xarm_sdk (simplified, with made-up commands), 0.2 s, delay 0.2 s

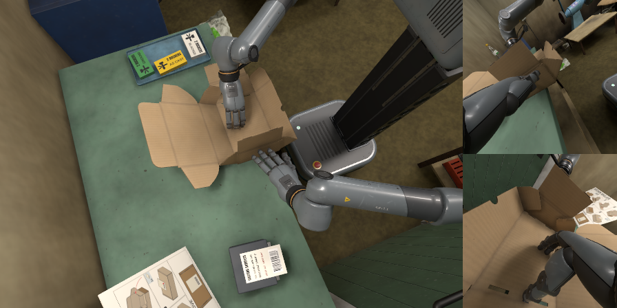R 541 -85 817, 1 1 -100, 22 97 1, 85, tips 17 -5 123, 28 97 125, 6 96 124, -17 98 121. L 508 193 843, 2 -9 -100, -15 98 -10, 26, tips 58 -103 74, 33 -140 100, 6 -151 104, -22 -145 97. Base. Camera 698 296 1657, -10 -28 -96, -93 36 -1
right.set_servo_cartesian([541.1, -84.7, 817.3, 179.3, 0.7, 167.1])
right.set_gripper_position(756)
right.move_thumb(16.9, -5.3, 123.2)
right.move_index(28.1, 96.8, 125.2)
right.move_middle(5.6, 96.3, 123.6)
right.move_ring(-17.2, 98.0, 121.2)
left.set_servo_cartesian([507.7, 192.6, 843.1, -174.4, 0.4, -171.6])
left.set_gripper_position(227)
left.move_thumb(57.6, -103.1, 74.0)
left.move_index(32.9, -139.6, 100.5)
left.move_middle(5.6, -150.9, 104.3)
left.move_ring(-21.9, -144.5, 96.7)
base.move(0.0, 0.0, 0.0)

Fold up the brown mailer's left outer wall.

right.set_servo_cartesian([538.8, -87.5, 805.3, 180.1, 0.0, 167.1])
right.set_gripper_position(753)
right.move_thumb(16.8, -4.3, 123.4)
right.move_index(28.0, 97.0, 125.1)
right.move_middle(5.6, 97.4, 124.8)
right.move_ring(-17.6, 98.6, 121.2)
left.set_servo_cartesian([459.2, 227.5, 820.5, -168.4, 0.1, -159.4])
left.set_gripper_position(246)
left.move_index(33.8, -142.6, 96.6)
left.move_middle(5.6, -155.5, 96.9)
left.move_ring(-22.2, -144.6, 96.6)
base.move(0.1, 0.0, 0.0)
